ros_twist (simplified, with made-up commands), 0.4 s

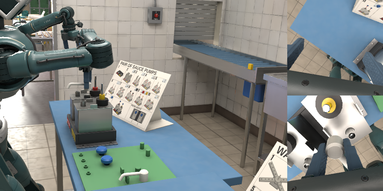R 366 5 244, 0 -1 -100, -42 -91 1, 30. L 367 413 317, 15 6 -99, 43 -90 1, 107. Base. Camera 97 -1418 623, 33 90 -28, 94 -34 4

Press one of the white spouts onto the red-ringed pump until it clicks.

right_twist: {linear: {x: -0.013, y: 0.212, z: -0.002}, angular: {x: 0.01, y: 0.00, z: -0.03}}
right_gripper: {position: 0.019}
left_twist: {linear: {x: 0.000, y: 0.000, z: 0.000}, angular: {x: 0.00, y: 0.00, z: 0.00}}
left_gripper: {position: 0.107}
cmd_vel: {linear: {x: 0.000, y: 0.000}, angular: {z: 0.000}}
